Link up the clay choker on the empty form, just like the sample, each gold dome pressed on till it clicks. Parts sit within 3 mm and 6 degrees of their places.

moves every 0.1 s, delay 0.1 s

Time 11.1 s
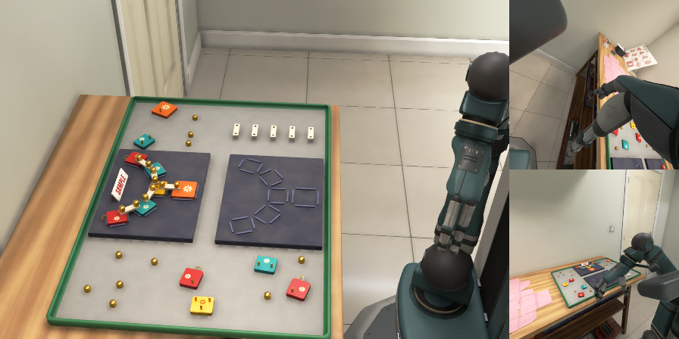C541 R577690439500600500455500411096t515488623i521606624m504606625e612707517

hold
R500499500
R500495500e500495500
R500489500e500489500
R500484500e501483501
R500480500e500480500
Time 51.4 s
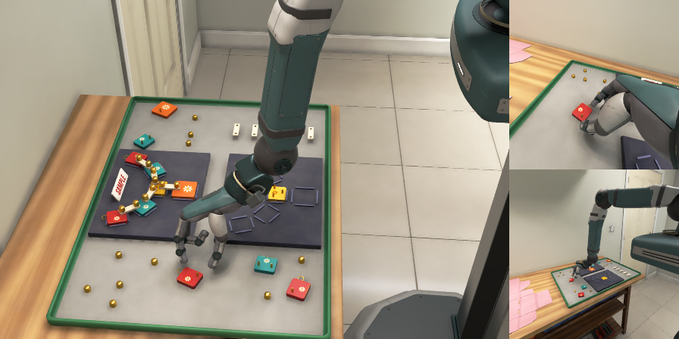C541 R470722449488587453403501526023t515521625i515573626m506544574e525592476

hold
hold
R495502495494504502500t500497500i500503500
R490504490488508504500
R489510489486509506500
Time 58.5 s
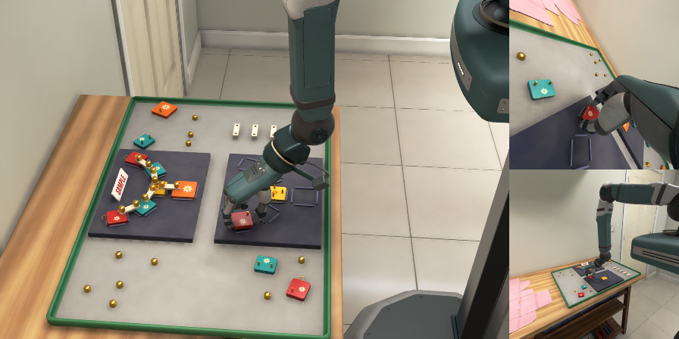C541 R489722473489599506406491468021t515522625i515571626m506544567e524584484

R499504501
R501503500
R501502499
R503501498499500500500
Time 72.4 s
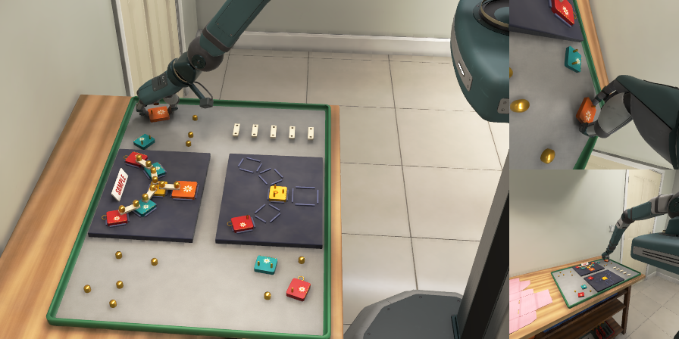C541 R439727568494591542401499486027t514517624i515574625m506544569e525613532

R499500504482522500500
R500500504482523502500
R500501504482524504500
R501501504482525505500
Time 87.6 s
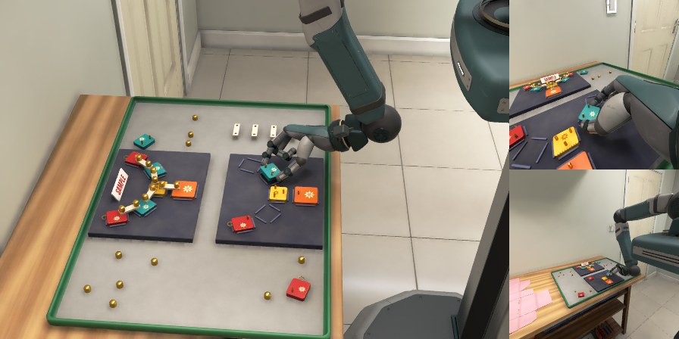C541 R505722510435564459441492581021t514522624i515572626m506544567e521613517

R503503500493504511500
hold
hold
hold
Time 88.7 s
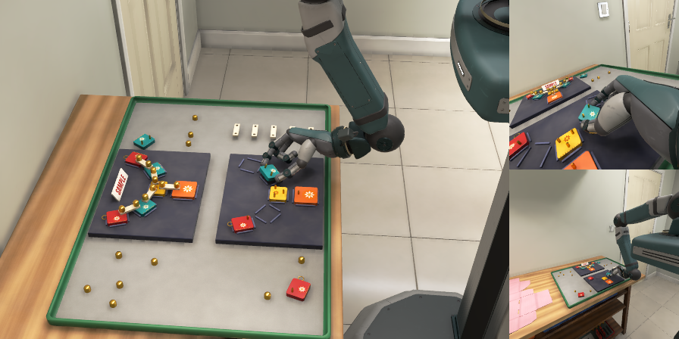C541 R505723510429556458444492583021t514522624i515572626m506544567e521619517

R500502500
R502501500
R503501499
R504501499
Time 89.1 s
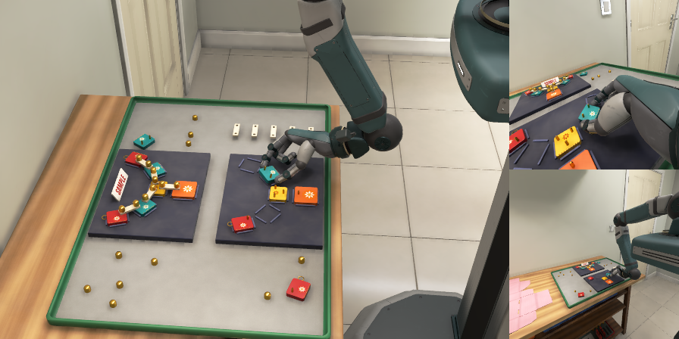C541 R505724510430557458444492582021t515523624i515572626m506544567e521618516

R503501499
R502502499
hold
R500501500
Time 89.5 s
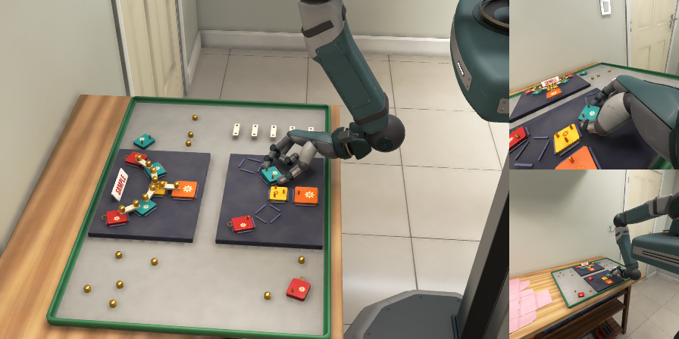C541 R506724510430557457444492582020t515523624i515572626m506544567e521619516

hold
hold
Rt499502500i500497500
Rt500501500i500501500
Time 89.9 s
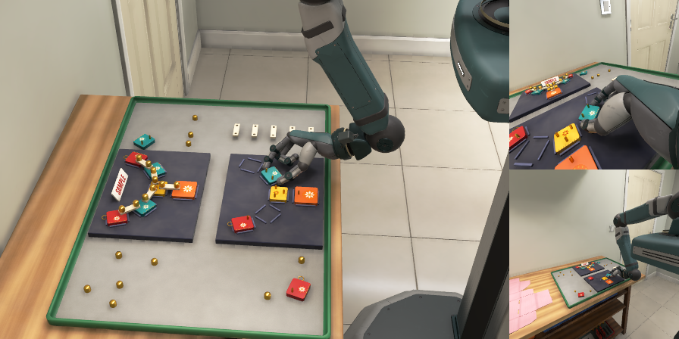C541 R506724510430557457444492582020t515523624i515573626m506544567e521620516

Rt500498500i500502500
Rt500496500i500504500
hold
hold
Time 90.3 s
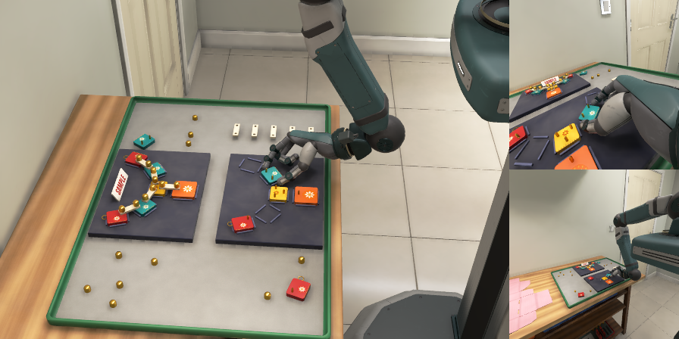C541 R506724510430557457444492582023t515521625i515575626m506544567e521620516

Rt500498500
hold
R500497500
R500493500
R501488499499500497500m500500502
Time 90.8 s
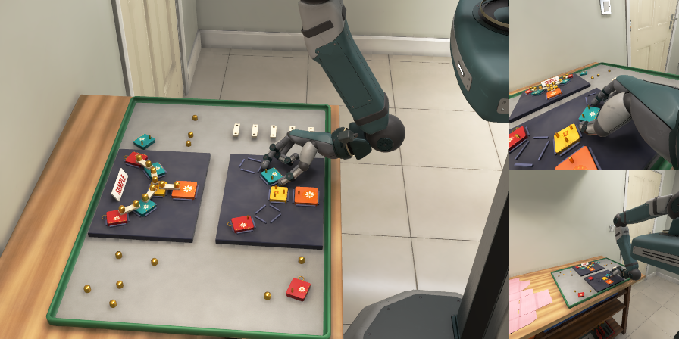C541 R506724510430557457444492582027t515519625i515577626m506544567e521619516

R501486496498499491500i500499500m500500504
R502488495498499490500m500500505
R501493497m500500504
Ri500499499m500500503
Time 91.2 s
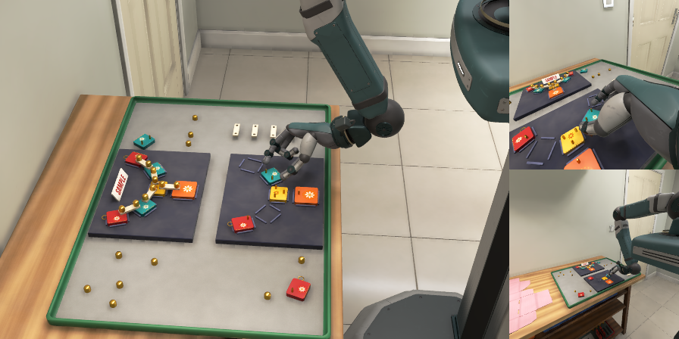C541 R507719508437563456443500582027t515518625i515576626m506544572e520610516

hold
hold
R486495507503500497500t500503500i500496500
R471492515505499494500t500508499i501492499m500500498
R457492523508498492500t500504500i500497500m500500501
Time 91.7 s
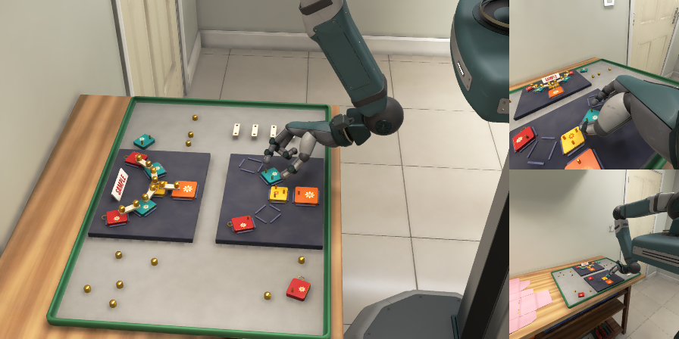C541 R505718509438565456442500582025t515519625i515575625m506543574e520606516

R450496527509497491500t500499500i500502500m500500501
R445497530509496491500
R444497530509496491500
R445497531509495490500
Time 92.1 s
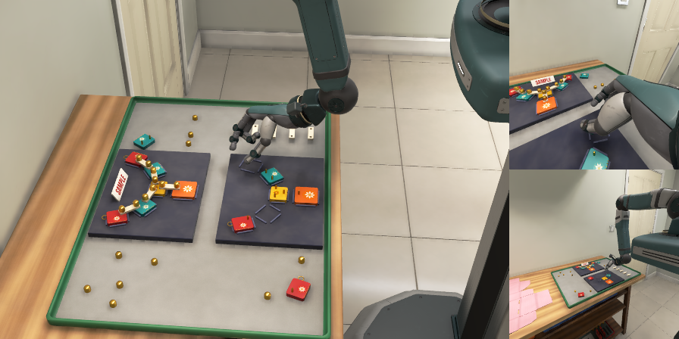C541 R486717519447576462439497579022t515521624i515573625m506543574e522592520

R445498531509494490500
R445498531508494490500
R445499531508494490500
R446500531507493490500
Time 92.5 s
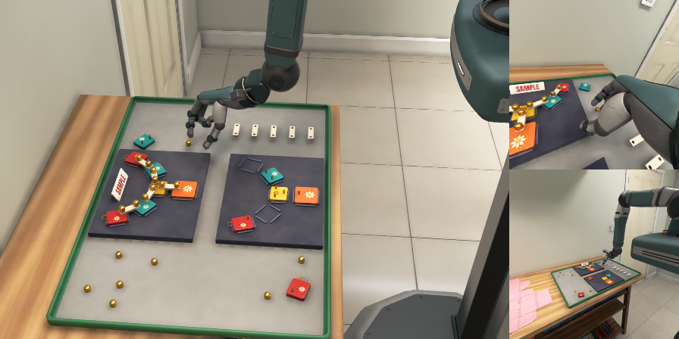C541 R463716531461587469433497574024t515520624i515574625m506543574e524588524

R448503530507493490500
R457509525506493492500
R470515518505494494500
R485513510
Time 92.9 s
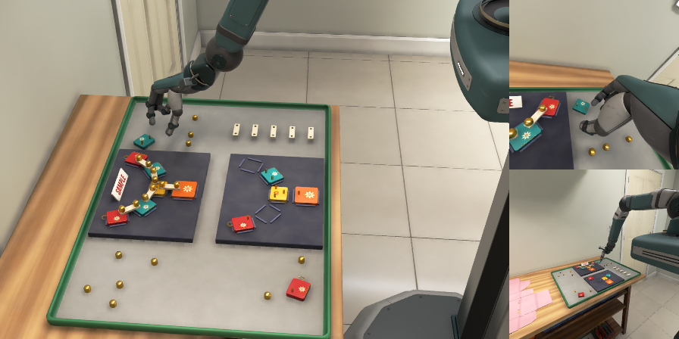C541 R443718543476594474425500567024t515520624i515574625m506543574e523595526

R496506504501499499500
hold
hold
hold
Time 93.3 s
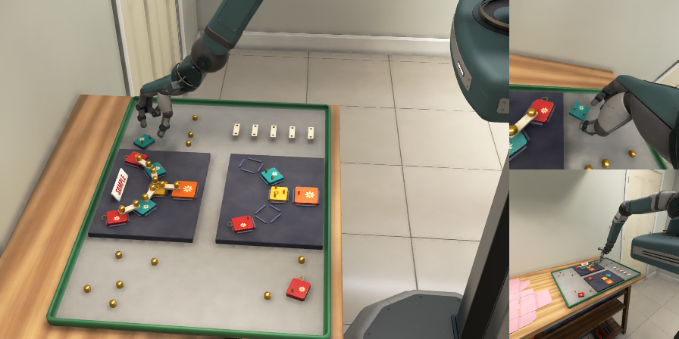C541 R439721545480595476423500564024t515520624i515574625m506543574e523601527

hold
hold
R493501497
R486504495500499500500
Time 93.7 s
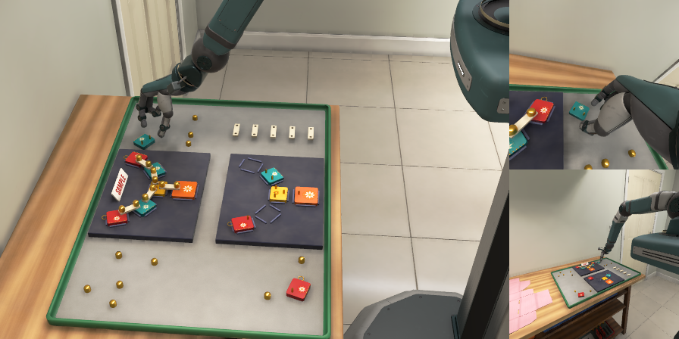C541 R439721545480595476423500564024t515520624i515574625m506543574e523601527

R485509495500498500500
R490513496
R496513498
R499511500
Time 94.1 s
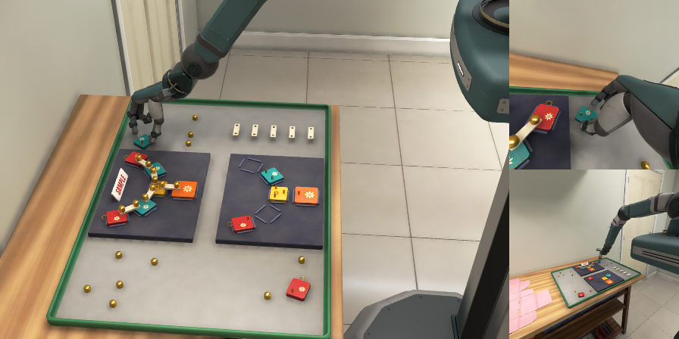C541 R434726543481595475422501563024t515520624i515574625m506543574e523609525

R500506500
R500502500
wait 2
Rt500505500i500496500
hold
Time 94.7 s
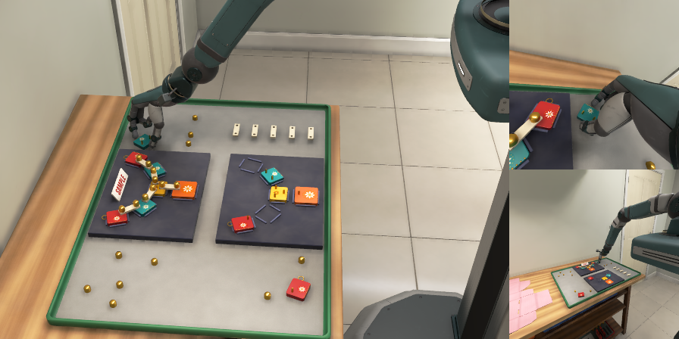C541 R434727543480595475422500563024t515520624i515574625m506543574e523611525

Rt500505500i500496500
Rt500505500i500496500
Rt500506500i500496500
Ri500496500
Rt500503499i500499500
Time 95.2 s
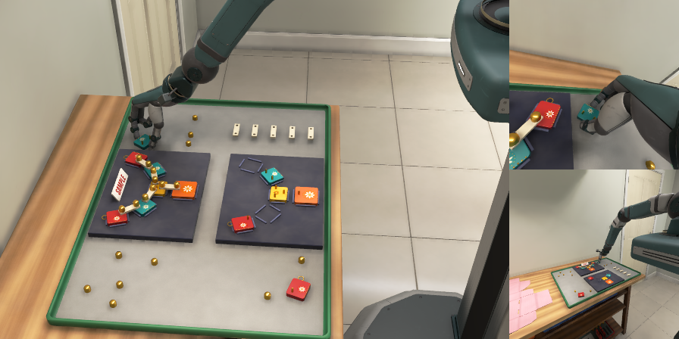C541 R434727543481595475422501563020t515522625i515569625m506543574e523610525

Rt500506498i500497499m500500498
R500502502498504503500m500500497
R501503502492511508500t500508499i500496499m500500497
R503503502488516512500t501507499m500500497
R504504502487517514500m500500497
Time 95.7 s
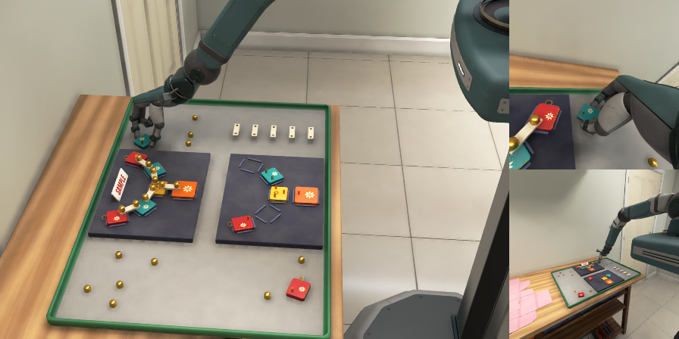C541 R434727543475593472427500568018t514523624i515568625m506544572e523610526

R503504502488516515500
R503504501489514516500t502505500
R504505501489512516500
R504505501490511516500
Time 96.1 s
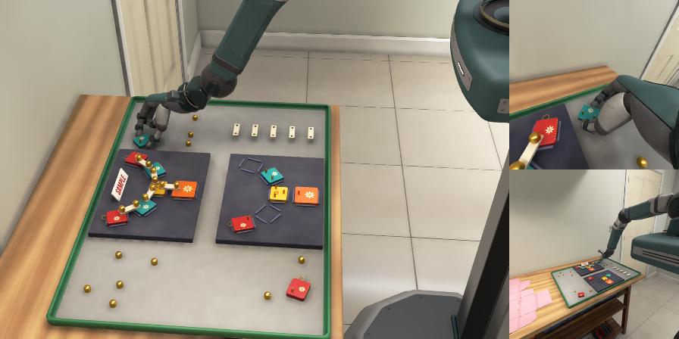C541 R434727543450580466443500582018t515524624i515569625m507544569e523613526

R503504500492508513500
R502503500496504507500t499505499m500500499
hold
hold
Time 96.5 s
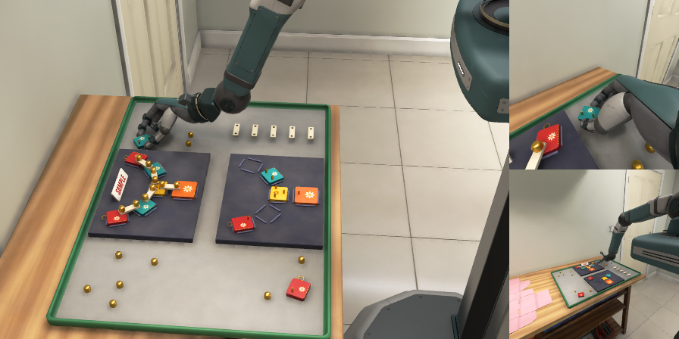C541 R434728543434566464453500588018t516524625i515569625m507544569e523617526

Rt499503499i501496499
Rt500501500i500499500
Rt500499500i500501500
R500501500t500497500i500504500
Rt500497500
hold
R500500500t499498500i499503500
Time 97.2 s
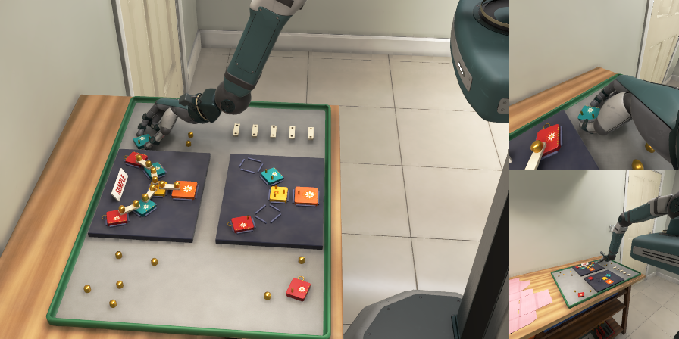C541 R434728544434566464453500588021t517522625i516571625m507544568e523618526

R499495500503497495500t499498500
R498490500507493489500t499498500i499503500
R496489500512488482500i500501500m500500502
R495491499515483479500t499500500m500500504
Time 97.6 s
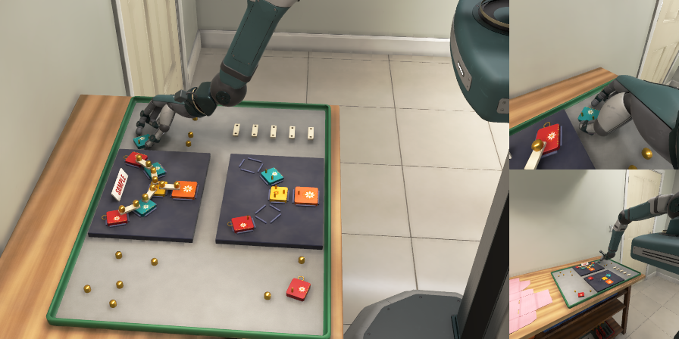C541 R434726544443574465447499585024t516520625i515574625m507544568e523614526

R495493498517480479500m500500505
R495494498517477481500
R496495498518476483500m500500502
R496495498518474486500m500500501
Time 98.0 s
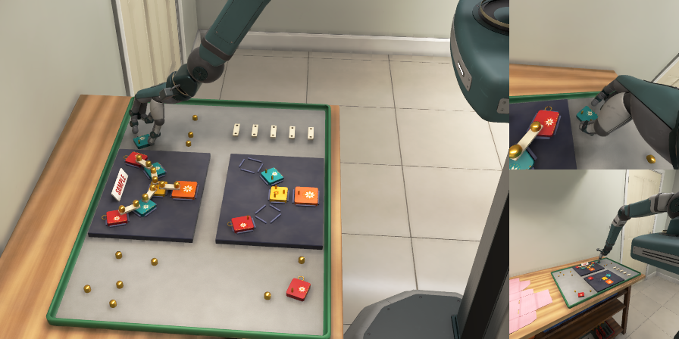C541 R434724543476594474425499566024t515520625i515574625m507543573e523607526

R497496497518473488500m500500501
R498497497519473490500
R498497496519472493500
R499498496519472495500
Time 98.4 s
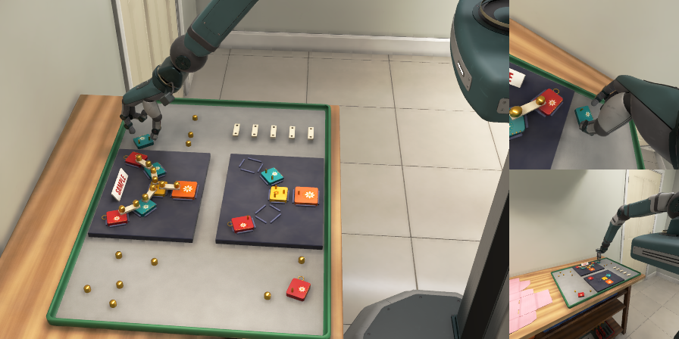C541 R433723543499600498404500528024t515520625i515574625m507543574e522607524

R499498496520472497500
R500498496520472499500
R501498496521473501500
R502499496520475502500
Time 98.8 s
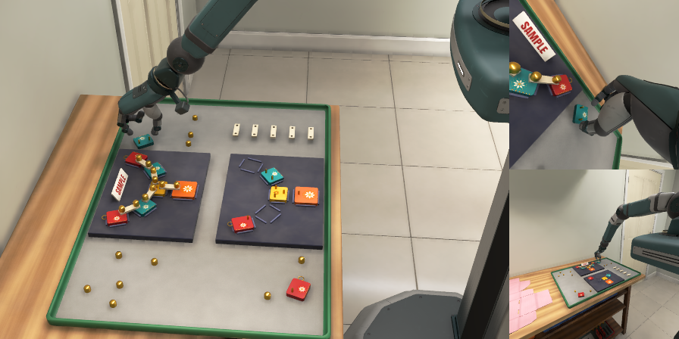C541 R433722543498597523400500494024t515520625i515574625m507543574e522606522

R501500497514484502500
hold
hold
hold
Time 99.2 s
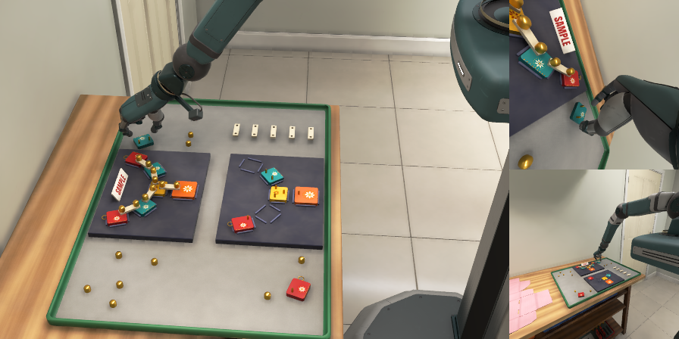C541 R433722542490592537403500475024t515520625i515574625m507543574e521605521

hold
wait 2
R499507500499501500500t500497500i500503501
R499514501
R499516501499501499500t500498500i500502500
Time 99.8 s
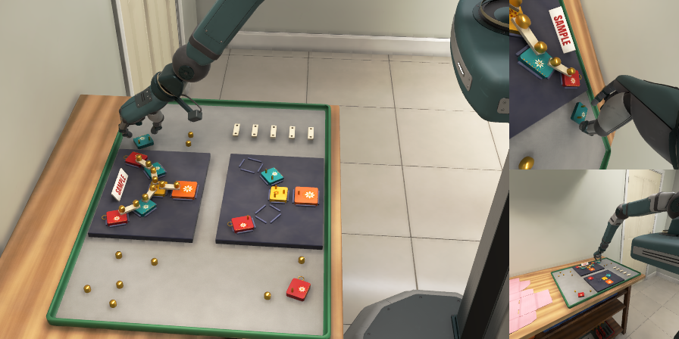C541 R433723542491592537403500476026t515519625i515575626m507543574e521606521

R500512501
R500507500
hold
hold
